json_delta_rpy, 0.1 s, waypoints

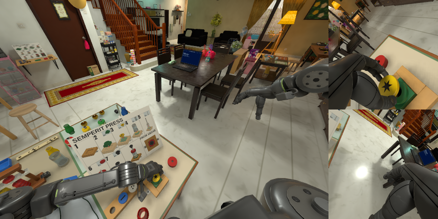R 331 -453 405, 0 0 -100, 100 0 0, 81, tips 13 -10 103, 18 89 104, 3 90 105, -11 90 102, -24 88 86. L 336 -60 77, -1 -2 -100, -33 94 -2, 36, tips 13 -16 104, 21 -64 106, 5 -65 105, -8 -36 47, -18 -35 43. Base. Camera 132 -32 685, 72 -27 -65, -35 -94 0

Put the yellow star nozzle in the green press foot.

{"right": {"position": {"x": 0.2, "y": 0.1, "z": 0.0}, "rotation": {"roll": -0.1, "pitch": -0.1, "yaw": 0.0}}, "left": {"position": {"x": -0.2, "y": 0.8, "z": -5.0}, "rotation": {"roll": -0.5, "pitch": 0.2, "yaw": 0.0}, "grip": 0.27, "thumb": {"thumb_x": 1.8, "thumb_y": -18.7, "thumb_z": -3.7}, "index": {"index_x": -1.6, "index_y": 13.8, "index_z": -2.8}, "middle": {"middle_x": -0.1, "middle_y": 3.8, "middle_z": -0.7}, "ring": {"ring_x": -0.1, "ring_y": -0.1, "ring_z": -0.2}, "little": {"little_x": 0.3, "little_y": 0.0, "little_z": 0.0}}}
